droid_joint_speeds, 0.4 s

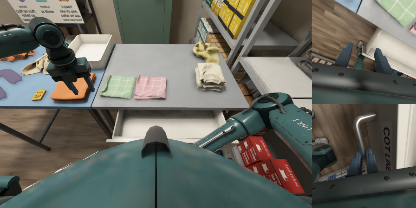R joints 62 22 -125 118 21 -78 31, 275 -71 737, 37 2 -93, 93 0 37, 12. L joints 96 59 -98 106 92 -86 -118, 446 280 990, 0 0 -100, 26 -97 0, 50. Torso joints 428. Base. Head 0 53. Camera 104 0 1348, 61 0 -80, 0 -100 0

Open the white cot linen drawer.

[-0.03, 0.00, 0.01, 0.05, 0.07, -0.03, 0.00, 0.95, 0.00, 0.00, 0.00, 0.00, 0.00, 0.00, 0.00, 0.54, 0.000, 0.000, 0.000, 0.000, 0.00, 0.00]
